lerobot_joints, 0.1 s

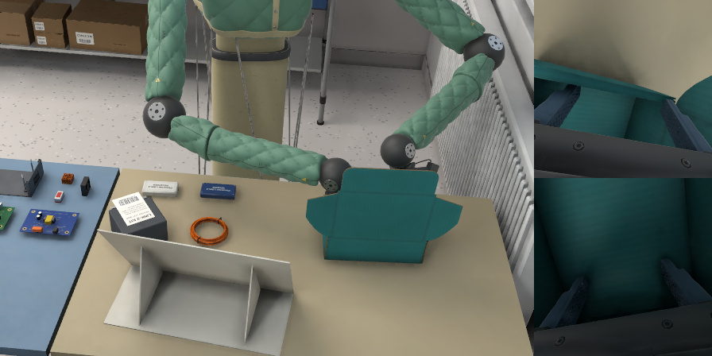R joints 48 7 -71 78 52 -79 -23, 746 204 867, 2 22 -98, 100 -8 0, 89. L joints 42 53 -63 104 30 -80 -38, 776 382 924, 41 28 -87, 91 -4 42, 100. Torso joints 887. Base. Camera 2065 -173 2147, -77 9 -63, 9 100 4
{"right_j1.pos": 48.4, "right_j2.pos": 7.4, "right_j3.pos": -70.7, "right_j4.pos": 78.4, "right_j5.pos": 51.7, "right_j6.pos": -79.5, "right_j7.pos": -23.1, "right_grip.pos": 81, "left_j1.pos": 41.6, "left_j2.pos": 53.0, "left_j3.pos": -63.0, "left_j4.pos": 104.2, "left_j5.pos": 29.9, "left_j6.pos": -79.6, "left_j7.pos": -37.7, "left_grip.pos": 91, "t1.pos": 887.1, "forward.pos": 0.0, "left.pos": 0.0, "turn_left.pos": 0.0}

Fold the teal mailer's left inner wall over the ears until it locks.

{"right_j1.pos": 48.2, "right_j2.pos": 7.5, "right_j3.pos": -71.3, "right_j4.pos": 78.1, "right_j5.pos": 50.7, "right_j6.pos": -78.9, "right_j7.pos": -23.2, "right_grip.pos": 82, "left_j1.pos": 41.2, "left_j2.pos": 53.4, "left_j3.pos": -63.5, "left_j4.pos": 103.6, "left_j5.pos": 29.4, "left_j6.pos": -77.5, "left_j7.pos": -39.4, "left_grip.pos": 91, "t1.pos": 886.4, "forward.pos": 0.0, "left.pos": 0.0, "turn_left.pos": 0.0}
